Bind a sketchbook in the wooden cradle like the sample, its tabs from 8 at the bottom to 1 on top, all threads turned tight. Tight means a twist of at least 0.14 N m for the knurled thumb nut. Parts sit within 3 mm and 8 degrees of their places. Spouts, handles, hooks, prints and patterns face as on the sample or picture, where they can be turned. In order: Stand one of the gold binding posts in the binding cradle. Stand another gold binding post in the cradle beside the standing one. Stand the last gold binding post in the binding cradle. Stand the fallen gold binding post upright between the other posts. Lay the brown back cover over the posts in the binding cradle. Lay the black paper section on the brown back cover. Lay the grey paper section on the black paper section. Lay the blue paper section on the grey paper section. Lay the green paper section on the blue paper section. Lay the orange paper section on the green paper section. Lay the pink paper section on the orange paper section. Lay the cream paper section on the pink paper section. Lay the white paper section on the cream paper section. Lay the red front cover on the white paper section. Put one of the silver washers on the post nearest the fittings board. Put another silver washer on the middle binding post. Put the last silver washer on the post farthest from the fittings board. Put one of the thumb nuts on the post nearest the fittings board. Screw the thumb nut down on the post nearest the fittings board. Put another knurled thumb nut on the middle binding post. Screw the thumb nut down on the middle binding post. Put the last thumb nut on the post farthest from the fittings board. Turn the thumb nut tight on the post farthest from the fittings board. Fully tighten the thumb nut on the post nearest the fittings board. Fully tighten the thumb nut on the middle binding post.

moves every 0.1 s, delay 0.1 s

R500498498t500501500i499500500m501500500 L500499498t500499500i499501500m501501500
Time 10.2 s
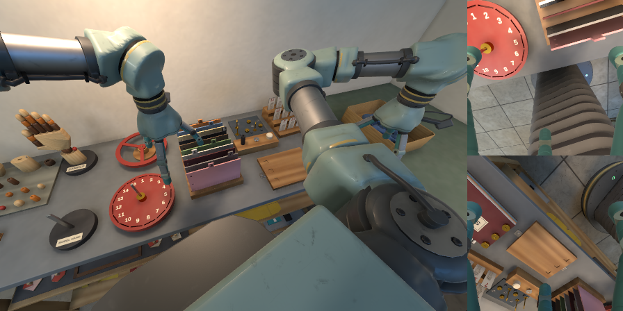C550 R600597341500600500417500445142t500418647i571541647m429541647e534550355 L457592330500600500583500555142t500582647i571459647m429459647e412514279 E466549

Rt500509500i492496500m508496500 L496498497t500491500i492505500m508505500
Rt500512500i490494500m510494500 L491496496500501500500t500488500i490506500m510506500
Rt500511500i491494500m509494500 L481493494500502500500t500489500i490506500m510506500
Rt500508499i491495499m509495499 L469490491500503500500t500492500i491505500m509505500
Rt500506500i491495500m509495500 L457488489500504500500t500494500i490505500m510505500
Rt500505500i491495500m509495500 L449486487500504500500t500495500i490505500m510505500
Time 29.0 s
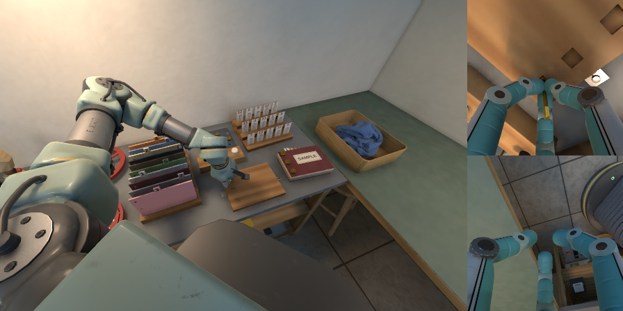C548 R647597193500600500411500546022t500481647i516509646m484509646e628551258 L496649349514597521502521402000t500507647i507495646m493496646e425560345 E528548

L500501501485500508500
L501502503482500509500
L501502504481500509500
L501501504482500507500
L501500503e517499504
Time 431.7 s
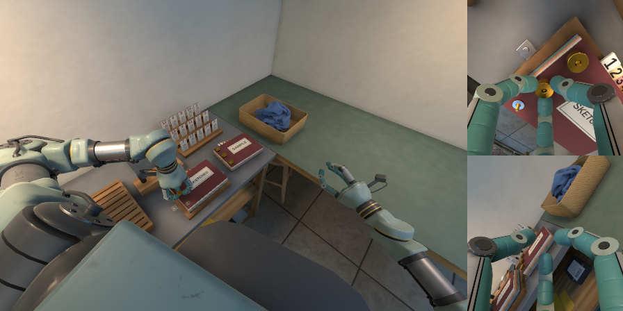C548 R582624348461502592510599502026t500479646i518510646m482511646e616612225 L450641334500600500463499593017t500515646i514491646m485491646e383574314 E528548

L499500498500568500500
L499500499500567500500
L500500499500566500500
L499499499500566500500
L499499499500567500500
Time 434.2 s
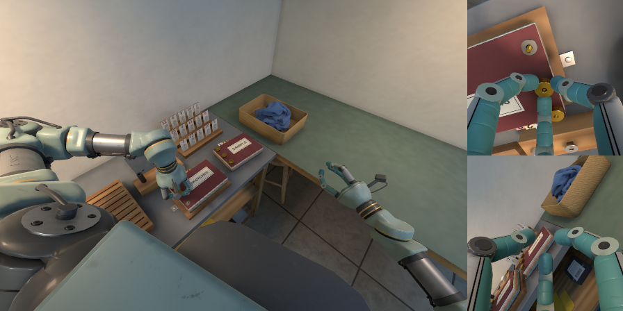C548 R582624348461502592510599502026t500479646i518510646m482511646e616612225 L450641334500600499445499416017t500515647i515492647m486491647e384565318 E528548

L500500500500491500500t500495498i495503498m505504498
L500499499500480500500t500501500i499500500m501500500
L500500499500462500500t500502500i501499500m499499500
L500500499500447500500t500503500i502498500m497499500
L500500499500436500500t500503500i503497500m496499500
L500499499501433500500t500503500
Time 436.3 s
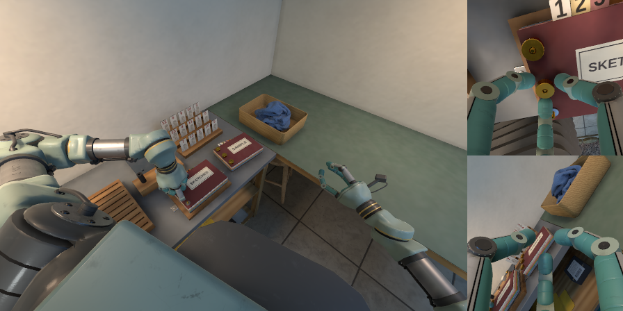C548 R582624348461502592510599502026t500479646i518510646m482511646e616612225 L450641334500600500538500592026t500521647i519489647m482490646e383571314 E528548

L500498499500432500500
L501499499500432500500
L500499499500432500500
L500499499500432501500
L500499499500432501500
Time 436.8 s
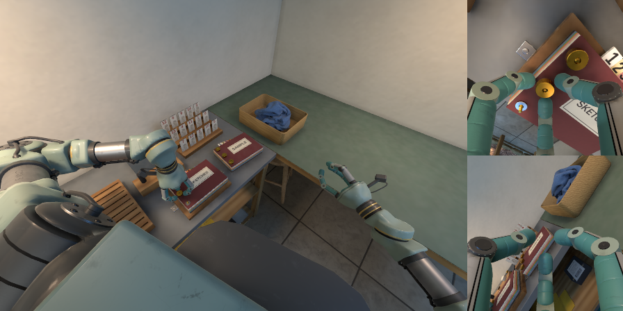C548 R582624348461502592510599502026t500479646i518510646m482511646e616612225 L450641334500600500444500583026t500521647i519489647m482490646e383576313 E528548

L500499499500432501500
L500498498500432500500
L500498498500432500500
L500499498500435500500
L500499499500454500500
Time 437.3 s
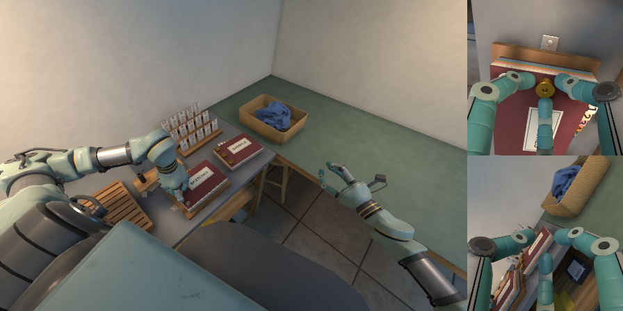C548 R582624348461502592510599502026t500479646i518510646m482511646e616612225 L450641334500600499401500488026t500521647i519489647m482490646e385585309 E528548

L500499499500475500500
hold
hold
hold
hold
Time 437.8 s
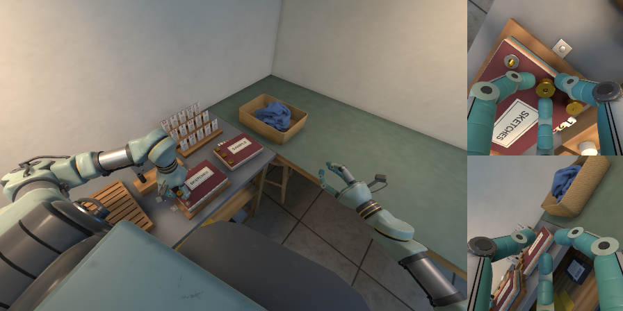C548 R582624348461502592510599502026t500479646i518510646m482511646e616612225 L450641334500600499409500458026t500521647i519489647m482490646e385587308 E528548

L499499499501503501500t500494499i494503499m503502500
L499500499501507500500
L499500499500516500500t500494500m503502501
L500499498500526500500t500501500i499500500m504502500
L500499499500541500500t500497498i496503498m504502498
L500499499500555500500t500491496i489507494m511505494
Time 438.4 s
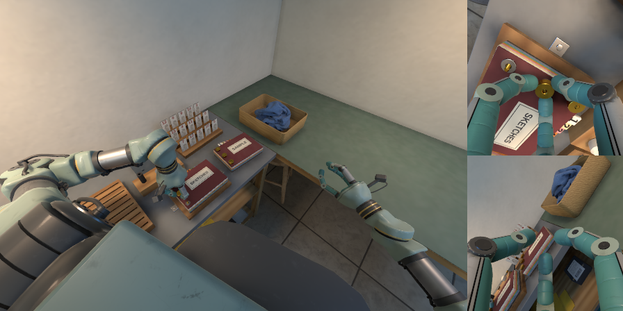C548 R582624348461502592510599502026t500479646i518510646m482511646e616612225 L450641334500600499404499472019t500517647i515491647m484492647e385585309 E528548

L500499499500564500500t500489495i487509493m512505493
L500498499500567500500
L500498499500568500500i489510493
L500498499500568500500
L500498498500568500500t500490495m512505494
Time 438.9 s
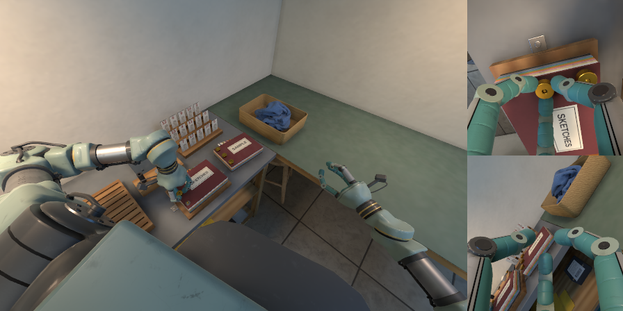C548 R582624348461502592510599502026t500479646i518510646m482511646e616612225 L450642334499600500417499556017t500516646i514490646m485493646e384578312 E528548

L500498499500568499500t500488495i487511492m514506493
L500498498500569499500t500490495i489510493m512505494
L500498499500569500500t500489495i487512492m514505493
L500498498501569500500t500487493i486513490m516506491
L500498499500568500500i485513490m517507491
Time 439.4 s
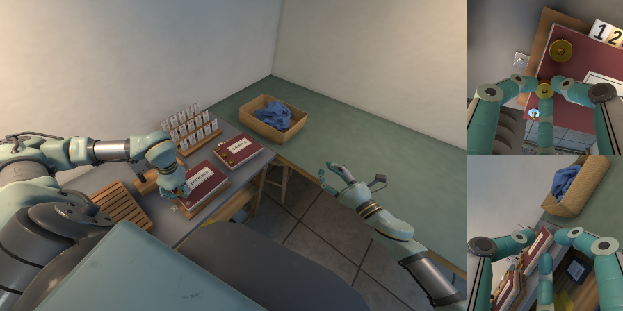C548 R586626346460502592510599502026t500479646i518510646m482511646e621614223 L454644331500600500512500599017t500516646i514491646m485492646e388574311 E528548

L500498499500568500500
L500498499500568500500m516507491
L500498499500569500500
L500498499500569500500
L500498499500569500500
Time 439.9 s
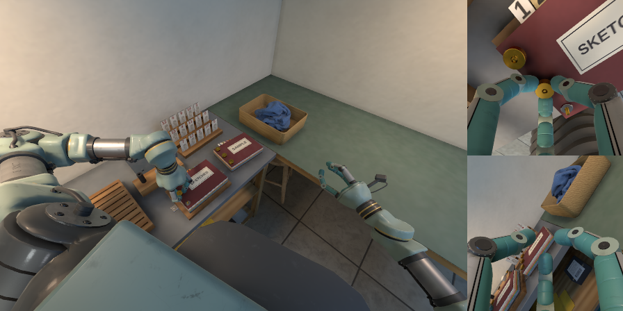C548 R586626346460502592510599502026t500479646i518510646m482511646e621614223 L454644331500600500585500552016t500516646i514491646m486492646e388572312 E528548

L499498499500568500500
L499498499500568500500
L500498499500569500500
L500498499500569500500
L500498499500569500500i485514490
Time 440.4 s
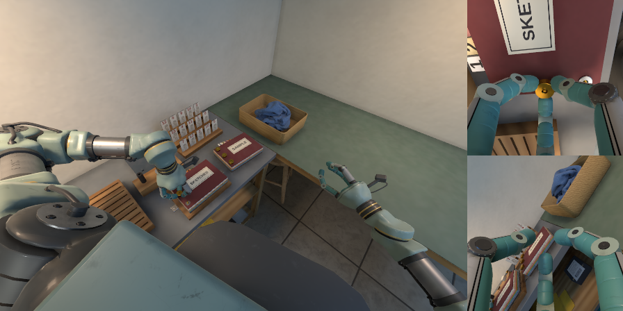C548 R586626346460502592510599502026t500479646i518510646m482511646e621614223 L454644331500600500590500456016t500516646i514491646m486492646e388570313 E528548

L500498499500568500500
L500497499500568500500
L500497499500569500500
L500498499500569500500
L500498499500569500500
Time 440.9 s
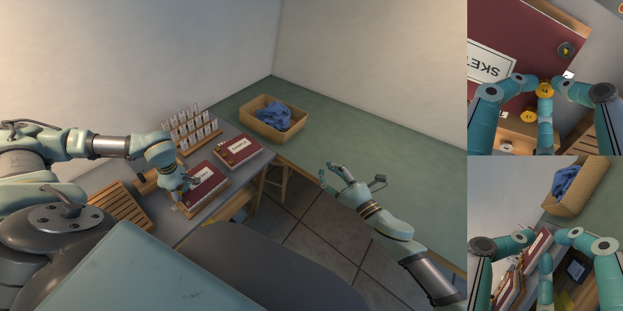C548 R586626346460502592510599502026t500479646i518510646m482511646e621614223 L454644331500600500512500401016t500516646i515492646m486492646e388568314 E528548

L500497499500565500500
L500498499500546500500
L500497499500525500500
hold
Li484512490m514509492
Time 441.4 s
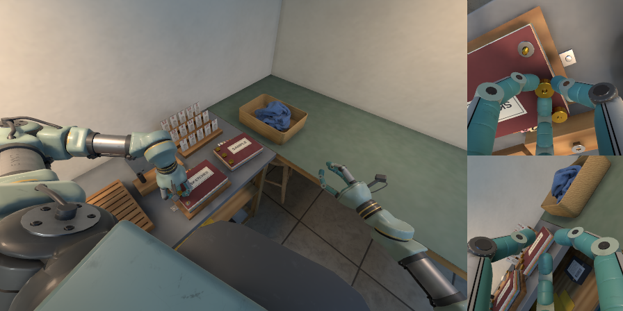C548 R586626346460502592510599502026t500479646i518510646m482511646e621614223 L454644331500600499437500423016t500516646i515493646m487491646e388567314 E528548

hold
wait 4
L501496498t500486493i483511489m514510491
hold
hold
L500497499
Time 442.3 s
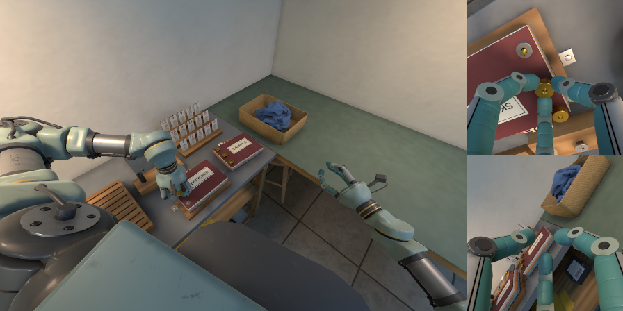C548 R586626346460502592510599502026t500479646i518510646m482511646e621614223 L454644331500600499436499423016t500516646i515493646m486492646e388567314 E528548

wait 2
L500497499500491500500t500493497i491505496m507505496
L500497499500480500500t500501500i499500500m501500500
L500497498500462500500t500502500i501499500m499499500
L500497498500447500500t500503500i502499500m498499500
L500498498500437500500i501499499m498499499
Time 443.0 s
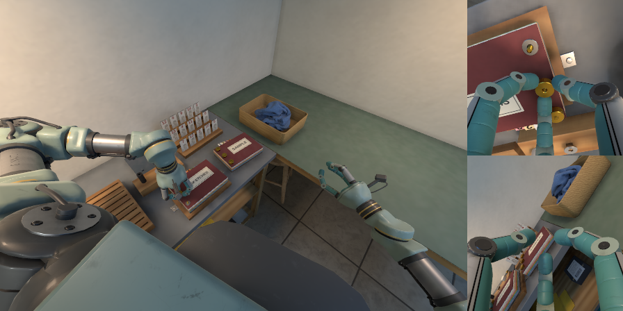C548 R586626346460502592510599502026t500479646i518510646m482511646e621614223 L454644331500600499453499412020t500518647i517492647m486491646e388567314 E528548

L500499499500432501500
L500499499500431500500m499500500
L500499499500431500500
L500499499500431500500i501499500
L500498499500431500500t500501500m499500501
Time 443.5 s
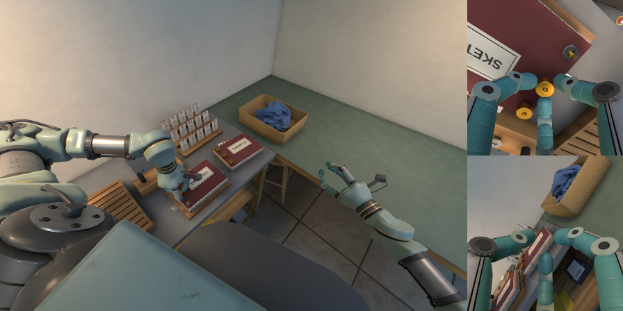C548 R582624348461502592510599502026t500479646i518510646m482511646e616612225 L450641334501600499553499415023t500520646i518492646m484490646e383566316 E528548

L501498499500430500500i500498500
L500498499500430500500
L500499498500430500500m499500500
L500499498500431501500
L500499499500431501500
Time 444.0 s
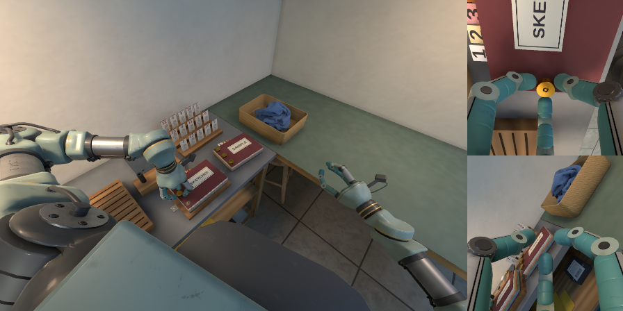C548 R582624348461502592510599502026t500479646i518510646m482511646e616612225 L450641334501600500600499501025t500521647i518490646m482490647e383568316 E528548

L500499499500431500500
L500499499500430500500
L500499499500430500500
L501498499500430500500
L500498499500431501500
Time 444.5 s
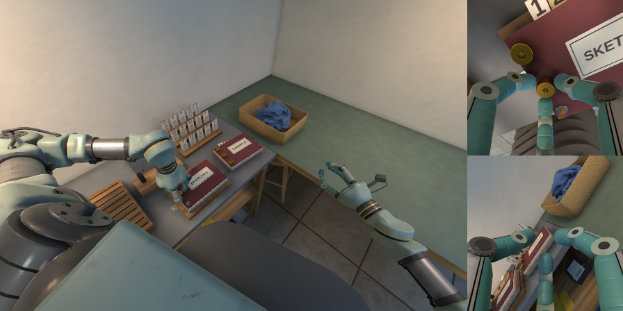C548 R582624348461502592510599502026t500479646i518510646m482511646e616612225 L450641334501600500561500579025t500521647i518490646m482490647e383570315 E528548

L500499498500431501500
L500499498500431501500
L500499498500430500500e502508498
L500499499501431500500
L500499499501431500500
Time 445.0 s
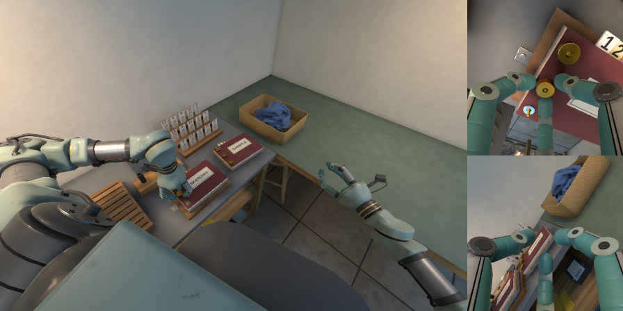C548 R582624348461502592510599502026t500479646i518510646m482511646e616612225 L450641334500600500465500594025t500521647i518490646m482490647e383574314 E528548

L500499499500431500500
L500498499500430500500
L500498499500430500500
L500498499500430500500
L500499499500434500500
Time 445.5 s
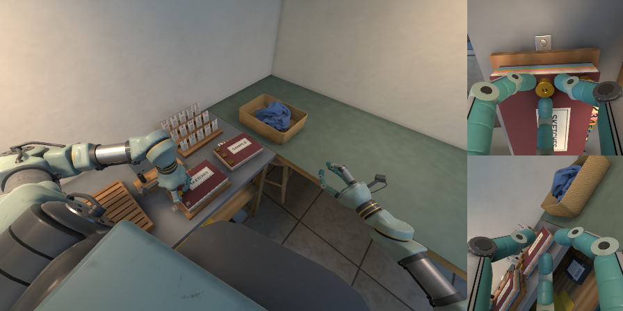C548 R582624348461502592510599502026t500479646i518510646m482511646e616612225 L450641334500600500402500519025t500521647i518490646m482490647e384579311 E528548

L500499499500453500500
hold
hold
hold
hold
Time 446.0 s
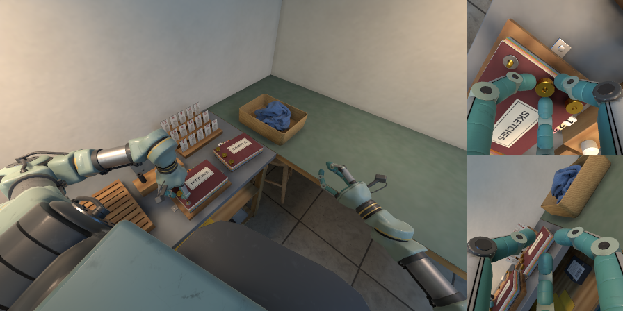C548 R582624348461502592510599502026t500479646i518510646m482511646e616612225 L450641334500600500409500459025t500521647i518490646m482490647e384584309 E528548

L500499499500500500500
hold
L500499499500501500500t500495500i497502500m504502500
L500500498500504500500
L499500498500511500500t500495500i497502500m504502500
L499500499500520500500t500501500i496502500m505502500
L500499499500534500500t500497498i496502498m505503498
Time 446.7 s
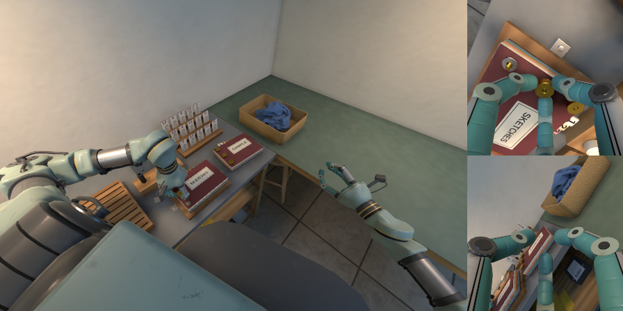C548 R582624348461502592510599502026t500479646i518510646m482511646e616612225 L450642334500600500405500469019t500517647i516491647m485491647e384583310 E528548

L500499499500549500500t500491496i490506495m511506494
L500499499500560500500t500485493i484510490m517509489
L500499499500566500500i484511490m518508489
L500498498500568500500
L500498498500568500500
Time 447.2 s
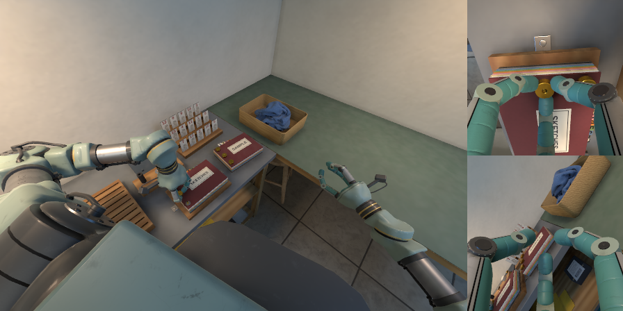C548 R586627346460502592510599502026t500479646i518510646m482511646e621614223 L454644331499600500413500549016t500516646i514491646m486493646e388580309 E528548

L500498498500568500500
L500498498500568500500
L499498498500568500500
L499498499500569499500
L499498499500569499500
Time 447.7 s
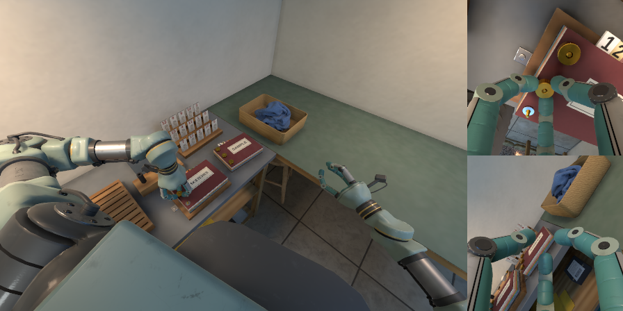C548 R586627346460502592510599502026t500479646i518510646m482511646e621614223 L454644331499600500494500600016t500516646i514491646m486493646e388575311 E528548

L500498499500569500500
L500498499501568500500
L500498499500568500500
L499498499500568500500
L499498499500569500500i485511490m518507490
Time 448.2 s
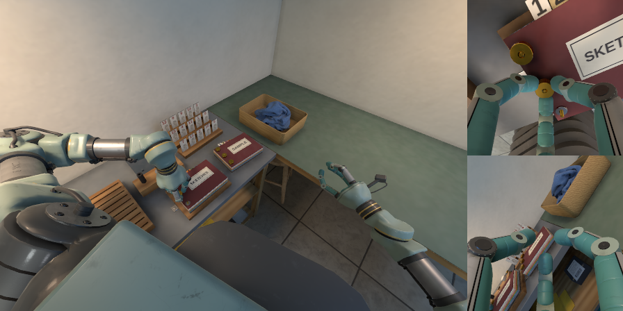C548 R586627346460502592510599502026t500479646i518510646m482511646e621614223 L454645331500600500580500559016t500516646i514491646m486493646e388572312 E528548

L500498499500569500500
L500498499500569500500
L500498499500568500500
L499498499500568500500
L499498499500568500500
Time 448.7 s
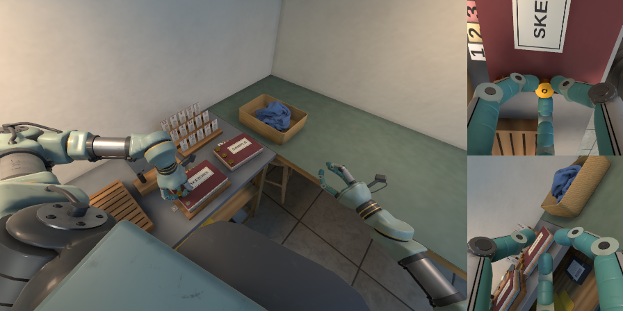C548 R586627346460502592510599502026t500479646i518510646m482511646e621614223 L454645331500600500593500464016t500516646i515492646m486493646e388570313 E528548

L500498499500569500500
L500498499500569500500
L500498499500569500500
L500498499500569500500
L500498499500569500500
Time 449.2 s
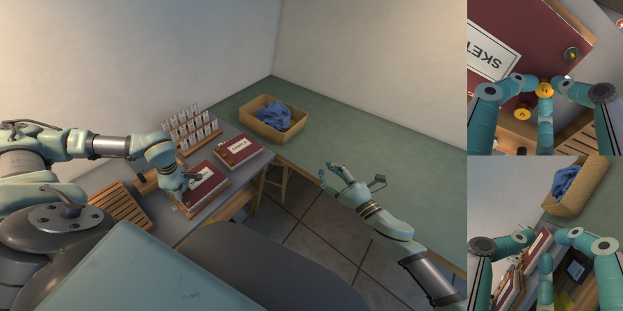C548 R586627346460502592510599502026t500479646i518510646m482511646e621614223 L454645331500600499530499405016t500516646i515492646m486492646e388568314 E528548

L500498499500569500500
L500498499500568500500
L500498499500556500500
L500498499500535500500
L500498499500516500500t500489495i486509492m514506492
